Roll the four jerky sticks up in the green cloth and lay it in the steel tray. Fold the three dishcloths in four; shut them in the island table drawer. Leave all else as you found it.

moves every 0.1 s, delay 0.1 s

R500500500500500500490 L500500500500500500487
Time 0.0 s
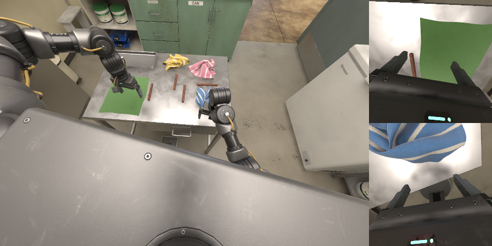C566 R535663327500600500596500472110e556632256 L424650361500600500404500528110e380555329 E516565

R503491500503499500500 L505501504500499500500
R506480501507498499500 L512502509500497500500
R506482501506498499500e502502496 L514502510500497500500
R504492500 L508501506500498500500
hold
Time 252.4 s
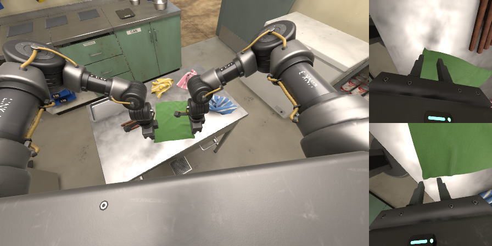C561 R511656328495600503488497599032e563551337 L456658321501600500479500598033e406552318 E493560

R505488524502499505500 L482492514500492500500
R505489529502499505500 L479493517500493500500
R506491533503500504504 L476494519500493500504
R507492538503500505500e518493499 L472494522500492500500
R507493540502500505505 L470495524500492500505
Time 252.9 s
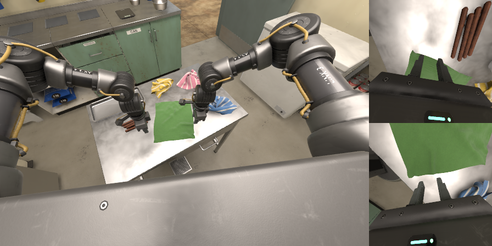C561 R514651343487599507488492599036e574548337 L445654329501600500466501594034e397549315 E493560

R508493545502500505500 L466496527500492501500
R508494547502500505500 L465497528500492501500
R510496551503500504500 L463498530500492500500e487495494
R510498550503500504500 L463499530500493500500
R507499533 L476500520500496500500
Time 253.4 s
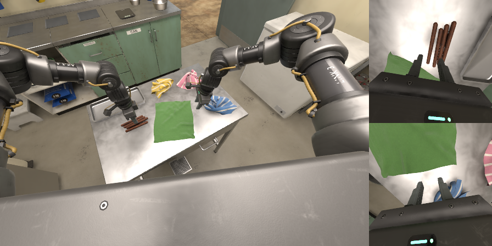C561 R519649368479597510488487598037e579548336 L427653344500600499454501589038e389547312 E493560

L490500507
hold
hold
hold
R500500500
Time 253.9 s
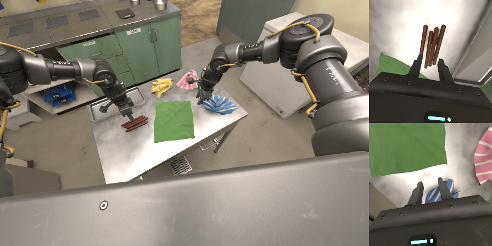C561 R519649371479597511489486598037e579548336 L424653346500600499453501588038e389547312 E493560

L500500501
R500500501 L500500502
R500500500
hold
hold
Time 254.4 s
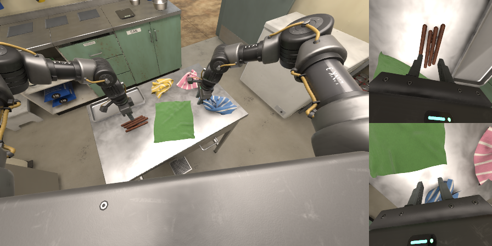C561 R519649371479597511489486598037e579548336 L424653346500600499453501588038e389547312 E493560

hold
L500506499500499500515
L501512498501498500528
R500500500 L501516498
L501516498500499500540
L500516499500499500526
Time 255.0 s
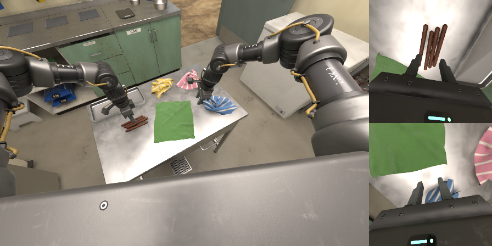C561 R519649371479597511489486598037e579548336 L425658346500600500451500587061e390551312 E493560

L500516499
R500500500 L500518500500499500500
L500519500
L500519500
L500516500
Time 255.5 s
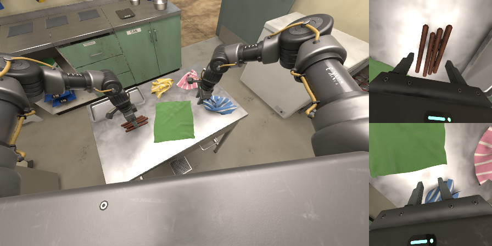C561 R519649371479597511489486598037e579548336 L425667346500600500450500586080e392559312 E493560

L500512500
L500508499e499511498
L500505500e498509498
Re499498500 L500504500
hold
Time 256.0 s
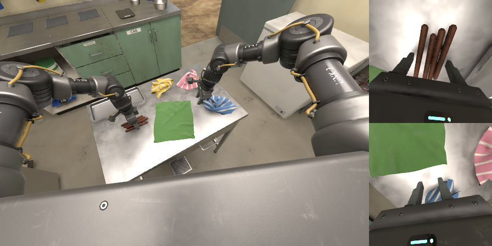C561 R519648371479597511489486598037e579548336 L424671346500600500450500586080e392562312 E493560

hold
hold
L500499500501500500497
hold
L500500500500500500500
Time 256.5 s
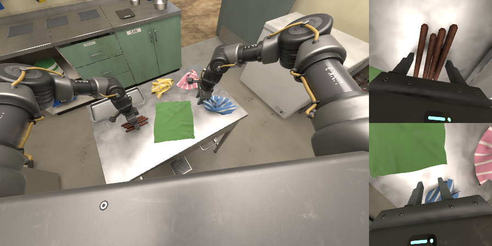C561 R519649371479597511489486598037e579548336 L425673346500600500450500586079e392563311 E493560

L500500500500500500497
hold
L500499499500500500497
hold
L500500500500500500497
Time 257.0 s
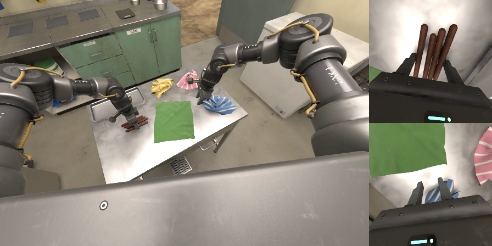C561 R519649371479597511489486598037e579548336 L425672345500600500450500586071e392563311 E493560

hold
L500500500500500500497
hold
L500500500500500500497
hold
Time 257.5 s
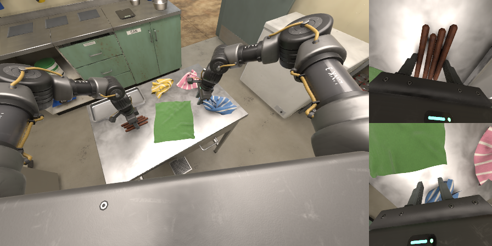C561 R519649371479597511489486598037e579548336 L425673346500600500450500586062e392563311 E493560

L500500500500500500497
hold
L500499500500500500497
hold
L500500499500500500497
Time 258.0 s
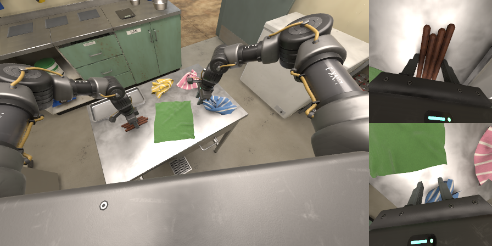C561 R519649371479597511489486598037e579548336 L425672346500600500450500586056e392563311 E493560

hold
L500500500500500500497
L500500500
L500500500500500500497
hold
L500500500500500500497
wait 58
L500498500
L500497500
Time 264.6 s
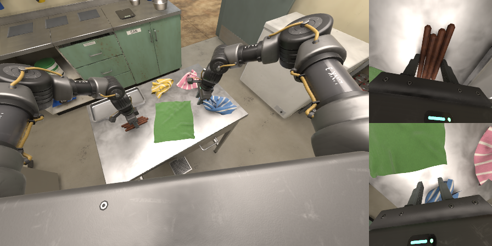C561 R519649371479597511489486598037e579548336 L425672346500600500450500586052e392563311 E493560

L500495500
L500496499500500501500
L500496500
L501497500
L503498501500501500500
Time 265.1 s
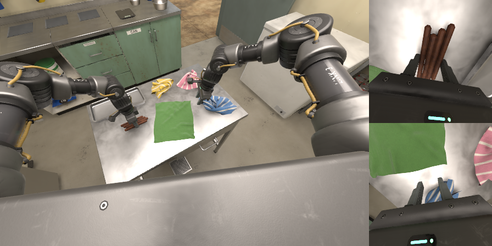C561 R519649371479597511489486598037e579548336 L425671346499600500450499586052e392562312 E493560

L505499501500503500500
L509498503500504500500
L513498505500504500500
L516499506500503500500
L517500506500503500500
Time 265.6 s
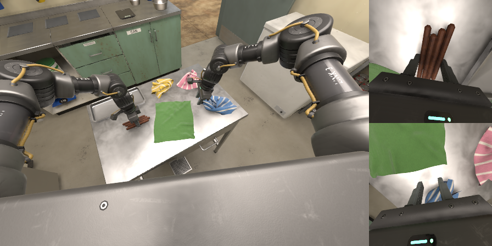C561 R519649371479597511489486598037e579548336 L429670347500600500454499589052e396562314 E493560

L511500504
L505499502
hold
hold
hold
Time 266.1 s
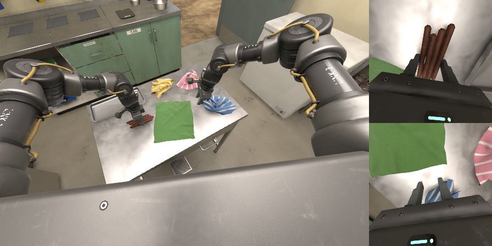C561 R519649371479597511489486598037e579548336 L433670349500600500456500590052e399562315 E493560

hold
hold
L500499499
hold
hold
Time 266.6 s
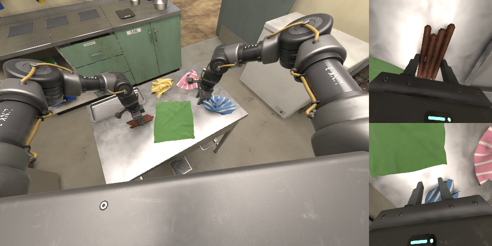C561 R519649371479597511489486598037e579548336 L433670348500600500456500590052e399562314 E493560

hold
hold
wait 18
L510498504500503500500
L520497508499506500500
L527496510499508500500
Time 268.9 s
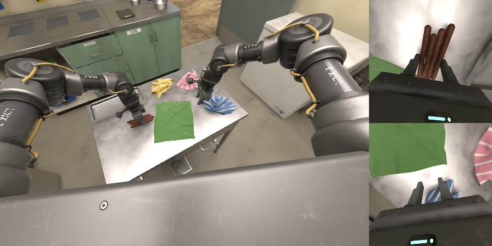C561 R520649371479597511489486598037e579548336 L437670350500600500460500592052e403562316 E493560

L527497510500508500500
L526498509500508500500
L525499507500507500500
L526499507500506500500
L527499507500505500500
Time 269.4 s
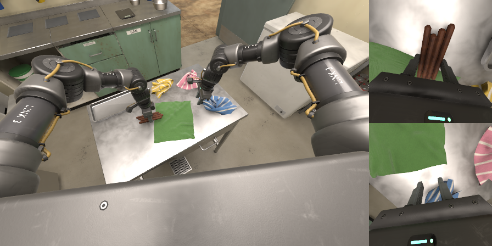C561 R519649371479597511489486598037e579548336 L450669354500600499472501596052e415563319 E493560

L529499508500504500500
L530499508501504500500e529500504
L530499508501504500500e531500504
L528499508500504500500e530501501
L528500507500504500500e531503500
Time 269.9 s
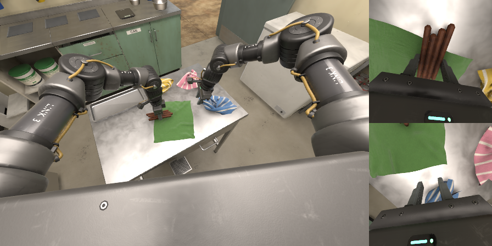C561 R519649371479597511489486598037e579548336 L464668358500600500479500598052e430563321 E493560

L527500506500504500500
L525500505500504500500
L523500505500504500500
L520500504500505500500
L517500503501504500500e517507497
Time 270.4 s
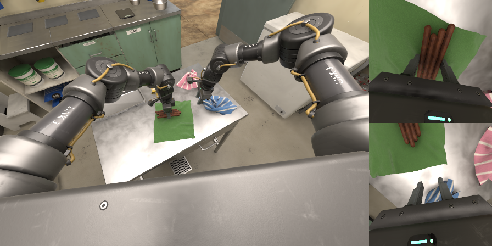C561 R519649371479597511489486598037e579548336 L476668361500600499486501599052e445566320 E493560

L514501502e513508496
L511503501500501500500
L508504501
L506505500
L504504500
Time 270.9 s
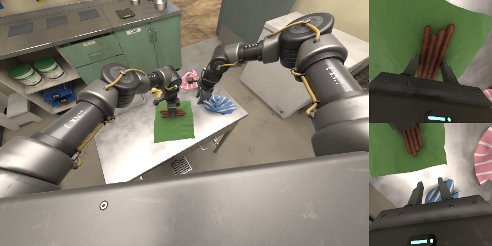C561 R519649371479597511489486598037e579548336 L482670362500600499489501599052e451569318 E493560

L501503500
L499503500
L499503500
hold
hold
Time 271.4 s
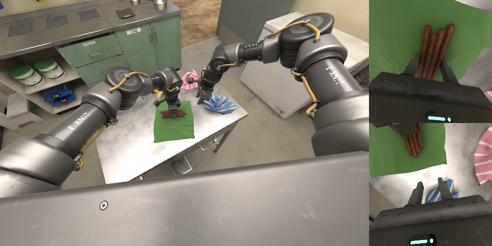C561 R519649371479597511489486598037e579548336 L482672362500600500489500599052e452571317 E493560

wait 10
L500499500500500500510
hold
hold
hold
hold
L500493499
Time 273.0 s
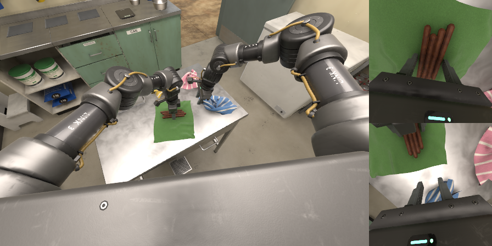C561 R519649371479597511489486598037e579548336 L482671362500600500489500599062e452571318 E493560

L501485499
L500478500
L499477500500499500495
R499501501500500499500 L498482502501499500500
R498502502500500496500 L495491503502500500490
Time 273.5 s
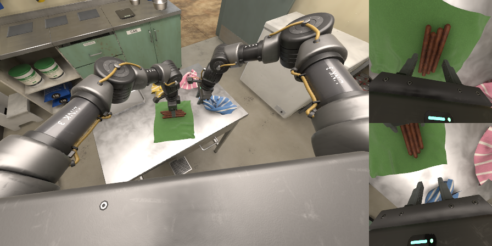C561 R519649371479597511489486598037e578548336 L482662362500600500488499599057e448564320 E493560

R495505504500500495500 L490497506503500500500
R492507507500500494500 L484498510503500500496
R489510510500501494500 L478499514503500500500
R487511513500501494500 L475499516503500500495
R484513515500501494500 L470499519503500500500
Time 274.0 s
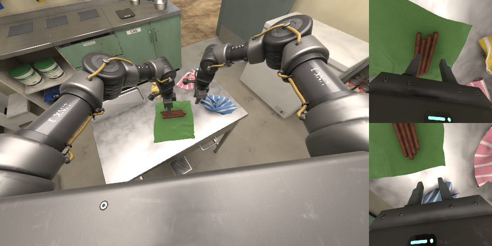C561 R515653376489599511488488599037e565550337 L474661368500600506488494599043e441562321 E493560

R482515517500500494500 L466499521503500501495
R479518518500500494500 L462500523503500501500
R479518519500501494500 L460500524503500500500
R484512513 L470500518
R492505506 L487499508
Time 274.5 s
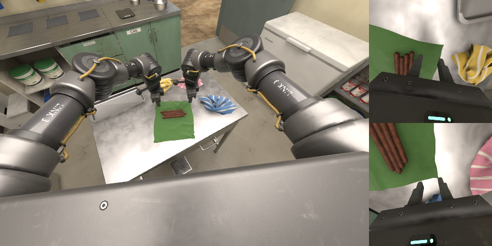C561 R506661384498600510488490599037e541561334 L456661379499599510488490599038e435563321 E493560

hold
hold
hold
hold
hold
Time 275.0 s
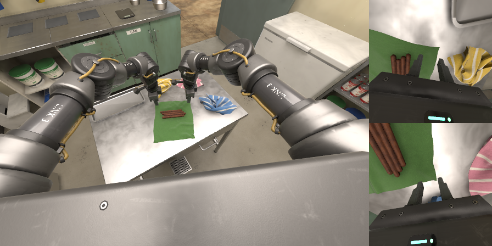C561 R505661384498599510488490599037e540561334 L455661379499599510488490599038e434563321 E493560

R498499500 L498501500
L499501500
hold
hold
hold
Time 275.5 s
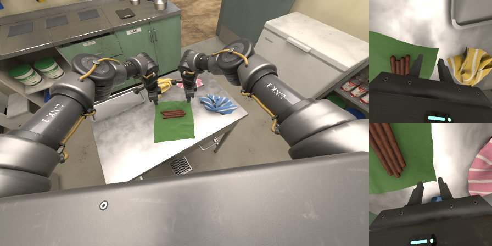C561 R505661384498599510488490599037e539561334 L455661379499599510488490599038e434564321 E493560

hold
hold
Le500507499
Le500512498
Le500515497
Le501513497
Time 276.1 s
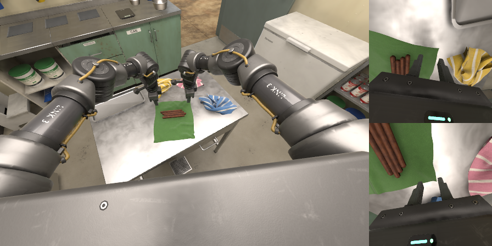C561 R505661385498599510488490599037e540561334 L455661379499599510488490599038e434567320 E493560

Le501512497
Le501511496
Le501511496
hold
Le500509497
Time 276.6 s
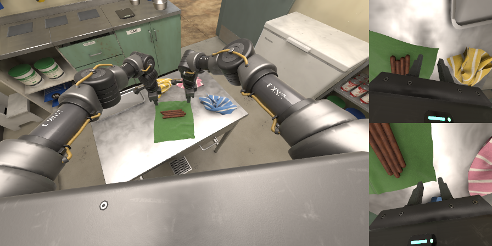C561 R505661385498599510488490599037e540561334 L455661379499599510488490599038e435573319 E493560

hold
Le497511496
Le496511496
Le495512496
Le495511496
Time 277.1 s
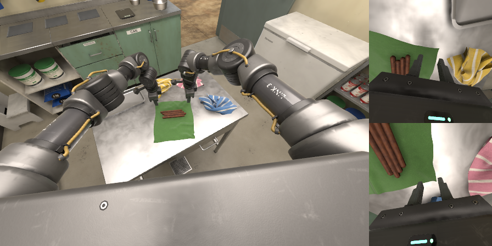C561 R505661384498599510488490599037e540561334 L455661379499599510488490599038e434578317 E493560

Le495513495
Le495515494
Le495516494
Le496516493
Le498518492
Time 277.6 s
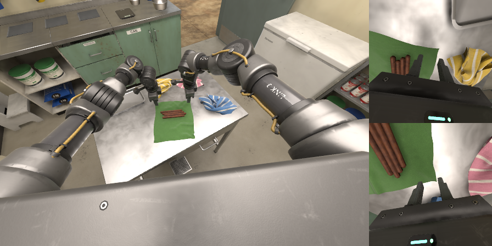C561 R505661384498599510488490599037e540561334 L455661379499599510488490599038e431585315 E493560

Le499519491
Le501521490
Le503521489
Le505522488
Re500505499 Le505519489
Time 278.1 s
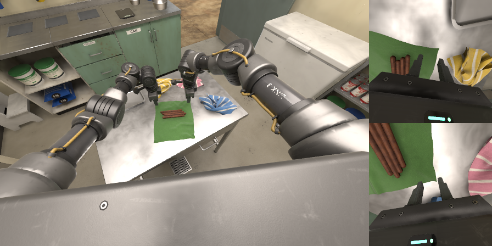C561 R505661384498599510488490599037e540561334 L455661379499600510488490599038e432595310 E493560

Re501510499
R500500500e501514498
Re501515497
Re500514497
Re500513497
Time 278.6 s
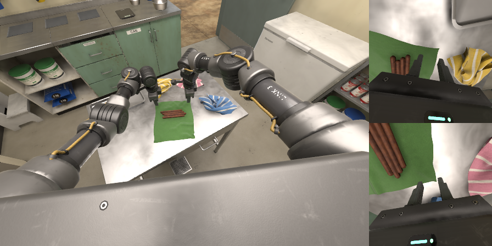C561 R505661384498599510488490599037e540568332 L455661379499599510488490599038e433597308 E493560

Re499512497
Re499511497
Re499510497
Re500510497
hold
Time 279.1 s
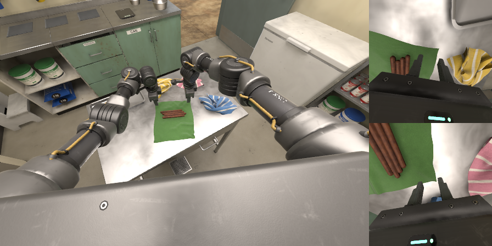C561 R505661384498599510488490599037e540573331 L455661379499599510488490599038e433597308 E493560

Re503509497
Re503511497
Re504512497
Re505510498
Re506512497
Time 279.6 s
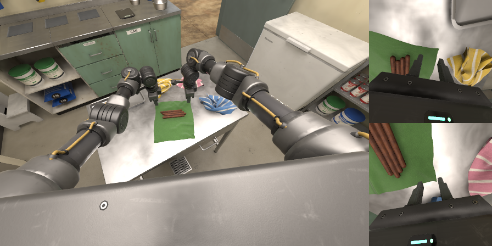C561 R505661384498599510488490599037e541578330 L455661379499599510488490599038e433598308 E493560

Re506514496
Re505514496
Re505515495
Re505516494
Re504518492
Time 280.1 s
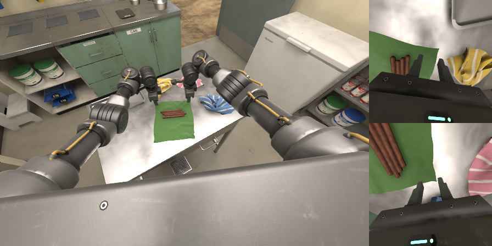C561 R505661384498599510488490599037e544585328 L455661379499599510488490599038e433597308 E493560

Re502520491
Re501520490
R500501500e499518490 L500501500
R500507501499500499500e497508495 L500506502498500500500
R500513501497500499500e494496501 L499512504496500500500
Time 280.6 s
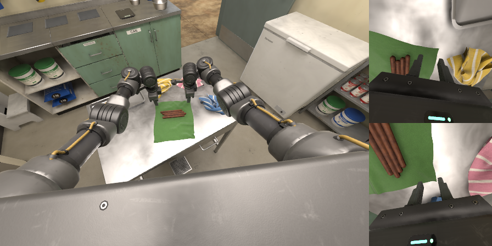C561 R505662384498600510488490599037e544593324 L455662379499600510488490599038e433597309 E493560

R500515502495500499500e491488504 L500515505495501499500
R501514502495500499500e490485505 L499514504495500499500
R501513501496500499500 L499511502496500500500
R501510500496500499500 L500510501497500500500
R501508499 L500508500498500500500
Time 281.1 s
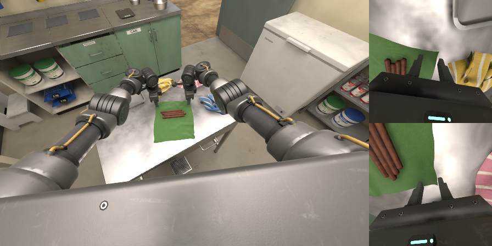C561 R506669385500600501488499599037e539586326 L455668381500600501488498599038e437587313 E493560

R500507500e498503498 L500508500
R500508500e500509496 L500507501e503505498
R500506500e500508496 L500506500e501507497
R500503500 Le500505497
hold
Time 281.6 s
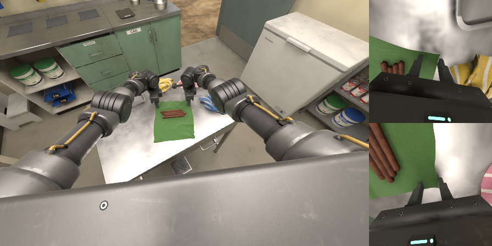C561 R506672385500600500488500599037e538588325 L455672381500600500488500599038e439588313 E493560

hold
hold
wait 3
L501500500
hold
hold
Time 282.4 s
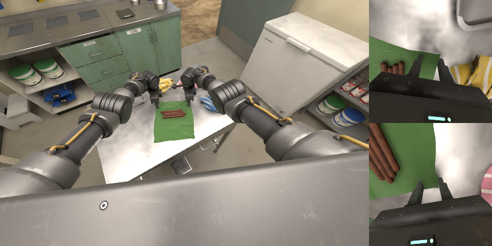C561 R506672385500600500488500599037e538588325 L455672381500600500488500599038e439588313 E493560

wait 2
R500501500 L500501500
R500503500 L500503500
R500504500 L501504500
R500504500500500500495 L501504500500500500495
hold
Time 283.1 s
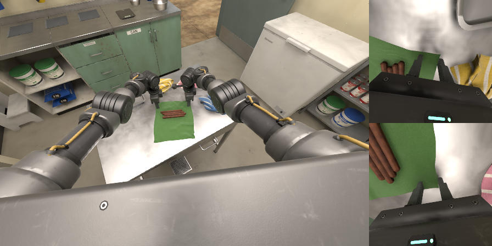C561 R506672385500600500488500599037e537588325 L455672381500600500488500599038e440588314 E493560

R500504499 L500504500
hold
L500505499500500500497
hold
R501504500500500500495 L500504499500500500497
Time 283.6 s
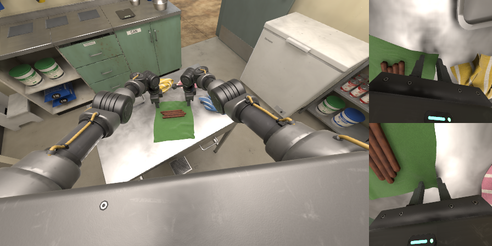C561 R506672385500600500488500599032e538588325 L455672381500600500488500599030e439588314 E493560

R501504499
R501504499500500500494 L500504499500500500494
R501504498 L500504497
R501504497500500500495 L500504497500500500495
R501504497 L500505497
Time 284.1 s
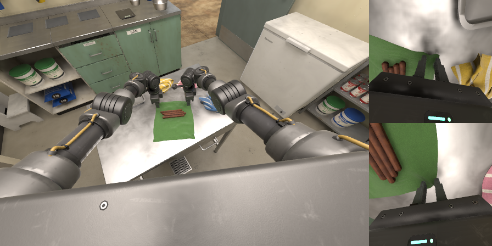C561 R506672384500600500488500599016e539589325 L455672380500600501489499599016e439589313 E493560

R501504497500500500494 L500504497499500500494
R501504497 L500504496
R501504497500500500497 L500504497500500500497
R501504497 L499504497
R501504497 L499505497500500500495
